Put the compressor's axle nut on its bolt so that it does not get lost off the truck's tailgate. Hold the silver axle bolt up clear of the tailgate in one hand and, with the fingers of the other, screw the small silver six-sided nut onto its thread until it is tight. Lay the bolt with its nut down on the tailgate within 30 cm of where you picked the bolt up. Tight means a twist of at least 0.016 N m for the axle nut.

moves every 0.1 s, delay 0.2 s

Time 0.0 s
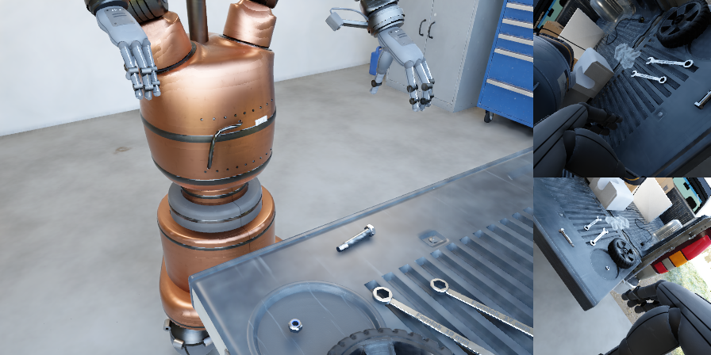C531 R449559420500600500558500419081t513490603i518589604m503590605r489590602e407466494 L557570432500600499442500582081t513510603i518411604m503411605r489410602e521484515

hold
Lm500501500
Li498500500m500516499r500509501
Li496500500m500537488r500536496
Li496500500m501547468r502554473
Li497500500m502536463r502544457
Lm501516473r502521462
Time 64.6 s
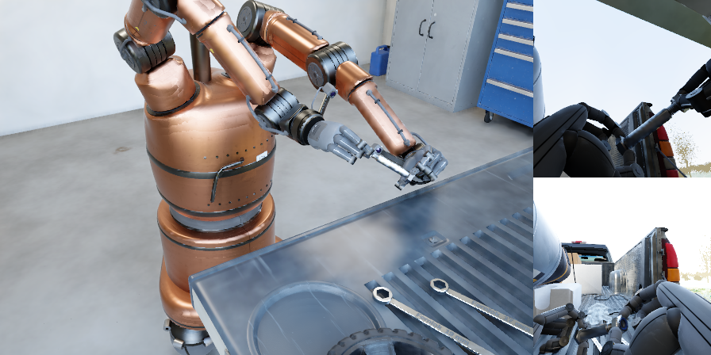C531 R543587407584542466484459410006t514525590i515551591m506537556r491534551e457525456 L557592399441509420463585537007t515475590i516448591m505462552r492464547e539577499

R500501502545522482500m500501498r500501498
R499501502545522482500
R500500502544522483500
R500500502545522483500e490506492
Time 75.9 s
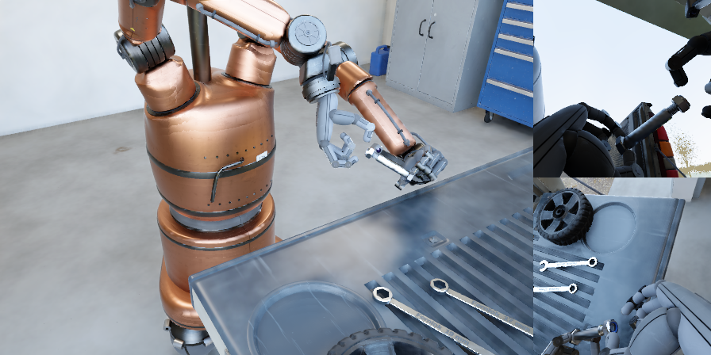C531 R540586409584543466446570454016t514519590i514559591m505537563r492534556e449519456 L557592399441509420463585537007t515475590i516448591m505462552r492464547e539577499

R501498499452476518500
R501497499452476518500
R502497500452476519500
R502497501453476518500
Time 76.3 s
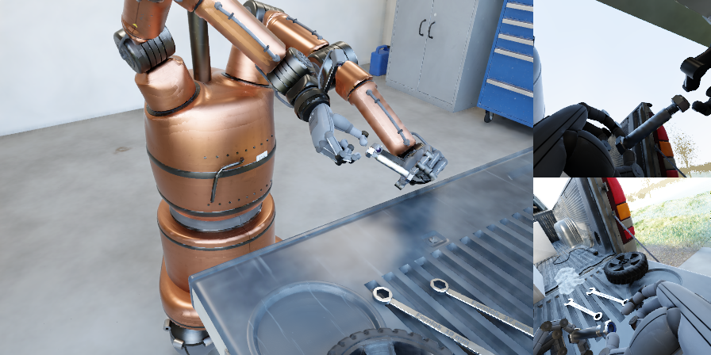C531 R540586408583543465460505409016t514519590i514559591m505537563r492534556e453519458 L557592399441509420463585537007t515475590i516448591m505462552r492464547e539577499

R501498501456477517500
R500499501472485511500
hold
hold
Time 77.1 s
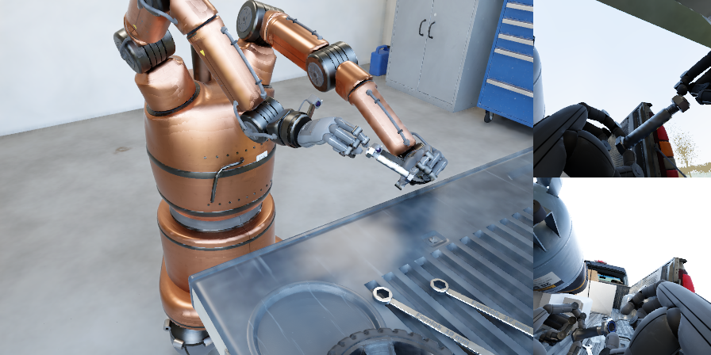C531 R541585408584543466506431428016t514519590i514559591m505537563r492534556e456524455 L557592399441509420463585537007t515475590i516448591m505462552r492464547e539577499

R507503497i500495500
Rt500501500
Rt500502500i500495500
Rt500498500i500499500
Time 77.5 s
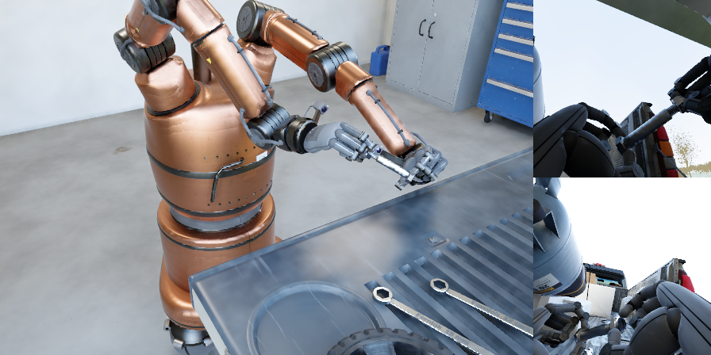C531 R543587407584540464504430429009t514524590i515555591m505537563r492534556e458528454 L557592399441509420463585537007t515475590i516448591m505462552r492464547e539577499

Rt500501499i500498499m500500499r500500499
Rt501505498i501496497m500500497r500500497
Rt501507497i501494497
Rm500500497
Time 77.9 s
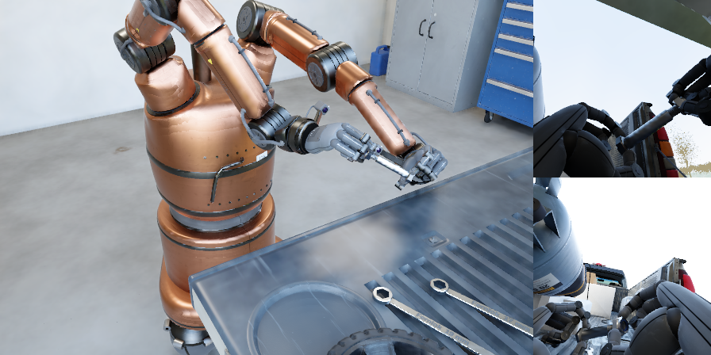C531 R544587407584540464504430429008t514523590i515551592m506537562r492534556e459528454 L557592399441509420463585537007t515475590i516448591m505462552r492464547e539577499

Rt500507498i501493498m500500497r500500498
R500500501503502498500r500500498
R500500501518509492500i501493497m500500497r500500498
R500501501535516485500t501507497r500500498
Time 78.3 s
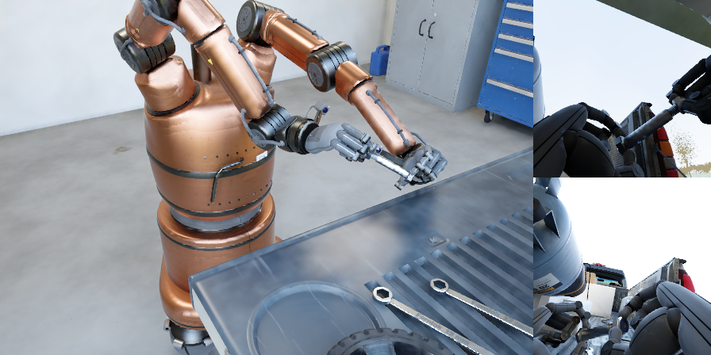C531 R544587407584540464504430429006t515525590i515551591m506537559r492534553e459528454 L557592399441509420463585537007t515475590i516448591m505462552r492464547e539577499

R500501501543520482500
R500501502543520483500m500500498r500500498
R500500502533515487500
R500500502521510491500
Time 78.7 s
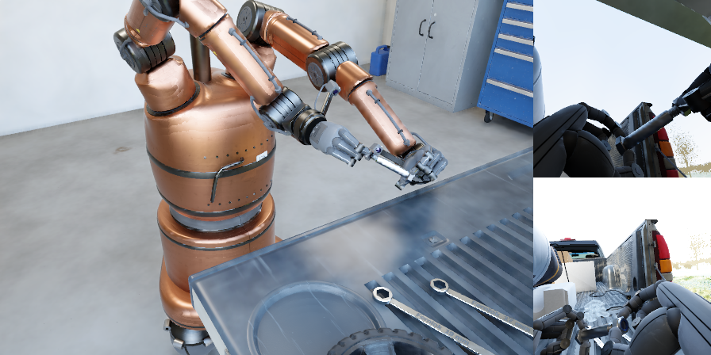C531 R544587407585539464476467409006t515525590i515551592m506537556r492534550e457526455 L557592399441509420463585537007t514475590i516448591m505462552r492464547e539577499

R499500500516507494500m500501498r500501498
R500500500515507494500 Lt503492497
R500500500515507494500
R500500501517508493500
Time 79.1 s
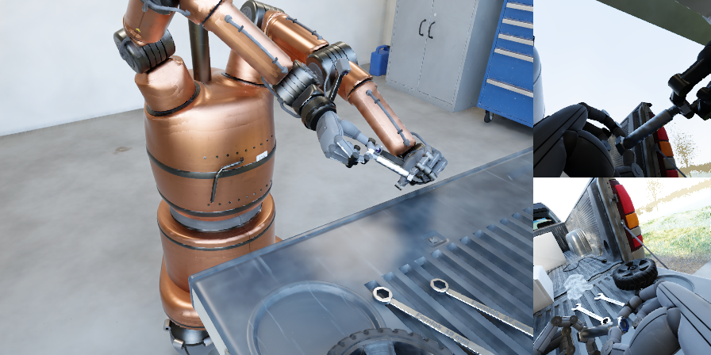C531 R544588407585540464458508410006t515526590i515550591m506537554r492534548e456523456 L557592399441509420463585537007t514475590i516448591m505462552r492464547e539577499

R499500501527512489500
R500500502538517485500e490501495
R500500502543520482500
R500500502545521481500
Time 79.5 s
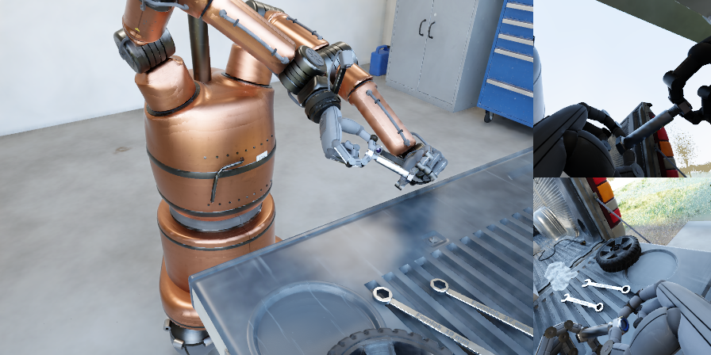C531 R544588408584539464449539423006t515526590i515550591m506538553r492535547e454522456 L557592399441509420463585537007t515475590i516448591m505462552r492464547e539577499

R500500502545521482500
R500500502545520482500
R500500502546520481500
R500500501546520481500
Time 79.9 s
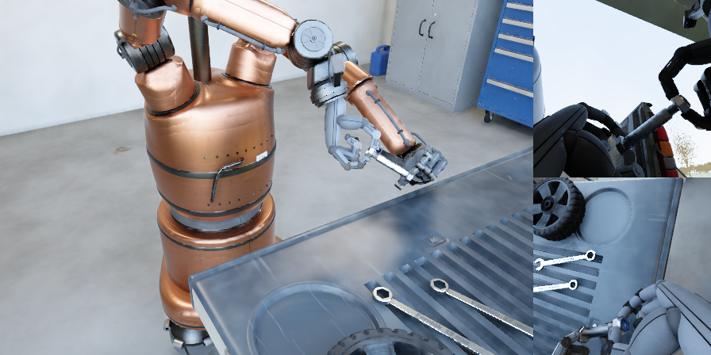C531 R544588408584539463452586482006t515526590i515550591m506538553r492535547e449526452 L557592399441509420463585537007t515475590i516448591m505462552r492464547e539577499

R500499501545520482500
R500499501541519483500
R500499501526512489500
R500499501510504496500
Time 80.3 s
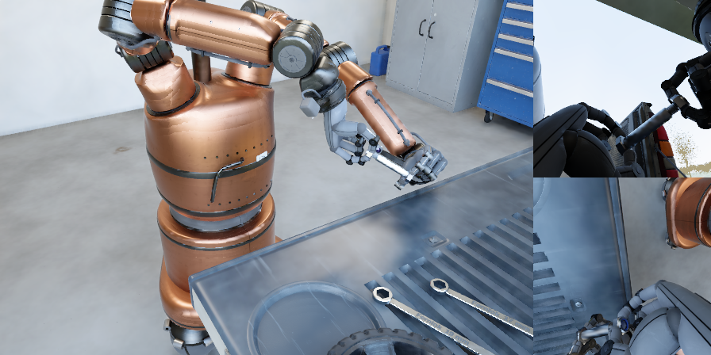C531 R544588408584540464483584552006t515526590i515550591m506538553r492535547e443538444 L557592399441509420463585537007t515475590i516448591m505462552r492464547e539577499

hold
R500500501
hold
hold
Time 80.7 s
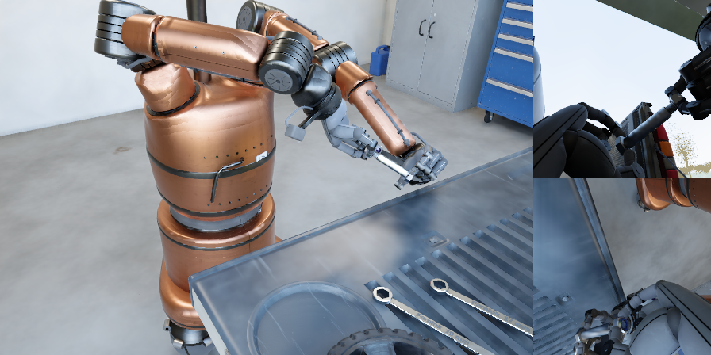C531 R545587409584540464497570572006t515526590i515550591m506538553r492535547e440543442 L557592399441509420463585537007t515475590i516448591m505462552r492464547e539577499

hold
R500501501
hold
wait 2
Rt500503499i501496498
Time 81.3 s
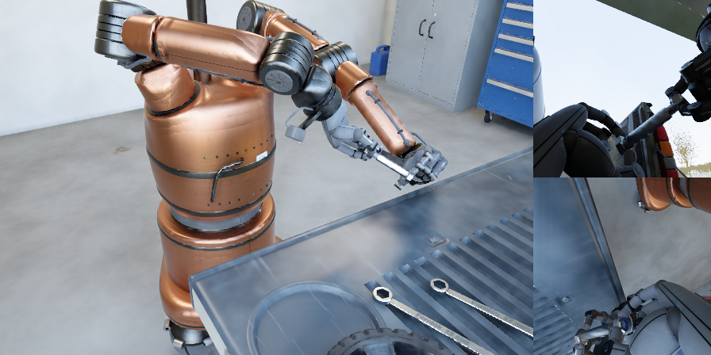C531 R545588409584540464497570571006t515526590i515550591m506538553r492535547e440543442 L557592399441509420463585537007t515475590i516448591m505462552r492464547e539577499

Rt500501500i500499500
Rt500498500i500502500
Rt500496500i500504500
Rt499493500i499508499m500499502r500499502
Rt499492501i499508500m500500505r500499504
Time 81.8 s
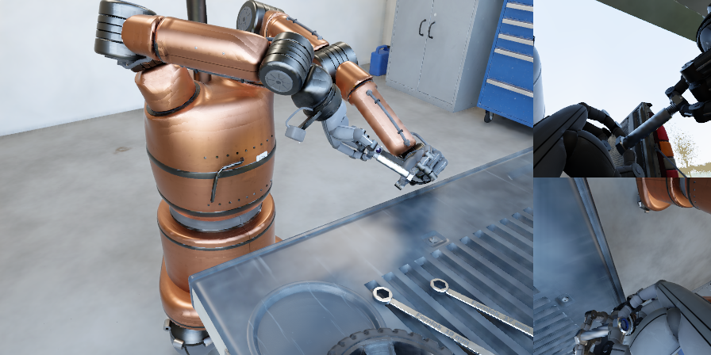C531 R545588409584540464497570571008t515525590i515552592m506538553r492535547e440543442 L557592399441509420463585537007t515475590i516448591m505462552r492464547e539577499

Rt499495501i499505500m500500505r500500505
Rt500501500i500501500m500500505r500499505
Rm500500504r500499504
Rt500502500m500499504
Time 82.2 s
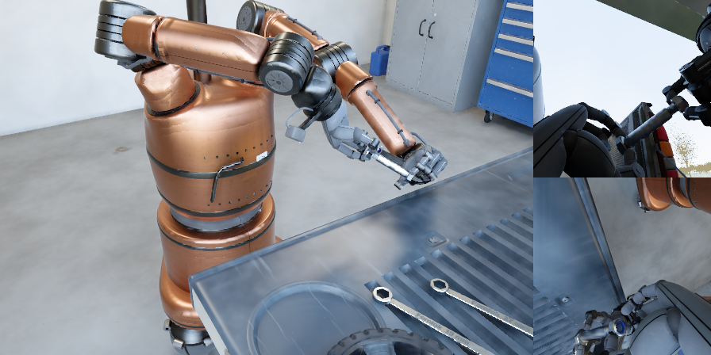C531 R545588409584540464497570571019t514517591i514560591m506538557r492534551e440544442 L557592399441509420463585537007t516475590i516448591m505462552r492464547e539577499

R497498501495498502500r500500502
R493497503485494506500
R491496505473488511500
R492496504461483516500
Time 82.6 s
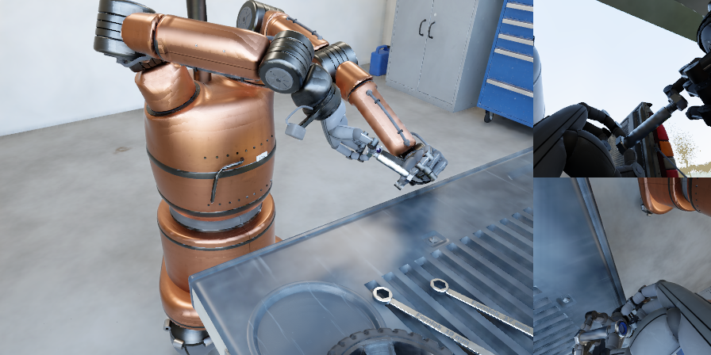C531 R544588409584540464494574567016t514519591i514559591m506537562r492533555e440543442 L557592399441509420463585537007t516475590i516448591m505462552r492464547e539577499

R495498502454480519500
R497499501453479520500e515468521
R498499500453479520500
R499499499452479520500
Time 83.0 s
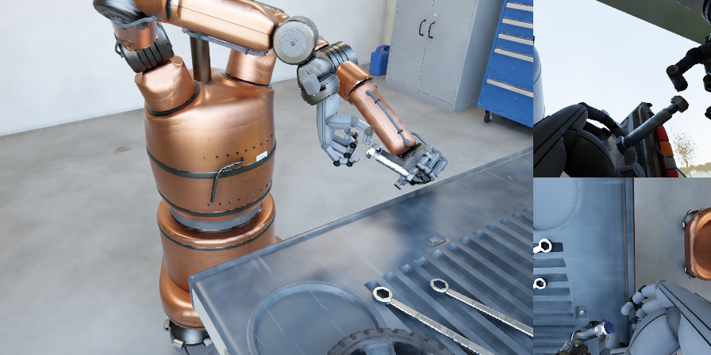C531 R541587410584539463462592511016t514519591i514559591m506536562r492534555e442529448 L557592399441509420463585537007t516475590i516448591m505462552r492464547e539577499

R500499499451479520500e518487516
R500499498452479520500
R499499498452479520500
R500498499452479520500
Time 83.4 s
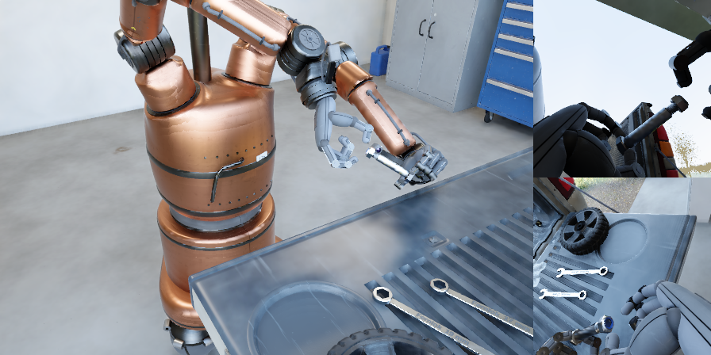C531 R540587410584539462446558439016t514519591i514559591m506536562r492534555e449520456 L557592399441509420463585537007t516475590i516448591m505462552r492464547e539577499

R501497499452478520500
R501497499452478520500
R501498500452478520500
R501497500452478520500
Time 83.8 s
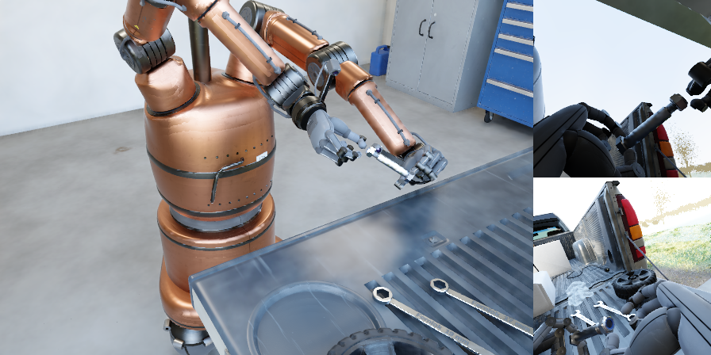C531 R540586409584539462465485407016t514519591i514559591m506537562r492534555e455521458 L557592399441509420463585537007t516475590i516448591m505462552r492464547e539577499

R501498501463483515500
R500499501482492507500
hold
hold
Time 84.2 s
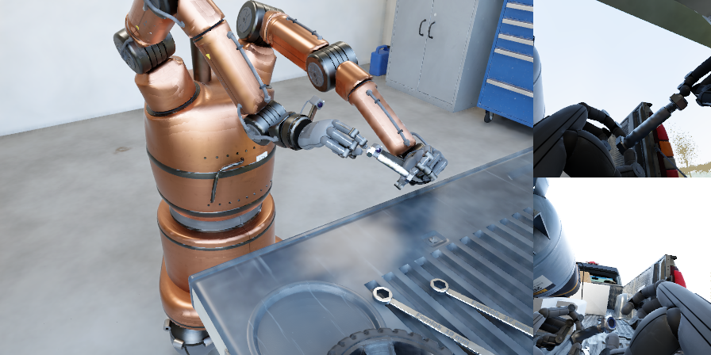C531 R540586409584538463500430428016t514519591i514559591m506536562r492534555e459526456 L557592399441509420463585537007t516475590i516448591m505462552r492464547e539577499

hold
R500499500
hold
R500498500
